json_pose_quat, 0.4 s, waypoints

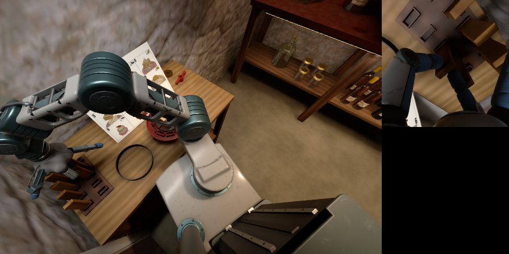R 349 439 135, -3 9 -100, 95 33 0, 17, tips 0 -18 157, 124 0 138, 0 18 157, -124 0 138. Base. Camera -5 130 738, 40 -25 -88, -52 -85 0
{"arm": {"position": [0.349, 0.439, 0.135], "rotation": [0.038, -0.580, -0.814, -0.028], "gripper": 0.017, "thumb": [0.000, -0.018, 0.157], "index": [0.124, 0.000, 0.138], "middle": [0.000, 0.018, 0.157], "ring": [-0.124, 0.000, 0.138]}, "base": [0.000, 0.000, 0.000]}

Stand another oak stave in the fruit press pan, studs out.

{"arm": {"gripper": 0.003, "thumb": [0.000, -0.010, 0.155], "middle": [0.000, 0.007, 0.153], "ring": [-0.123, 0.000, 0.139]}}
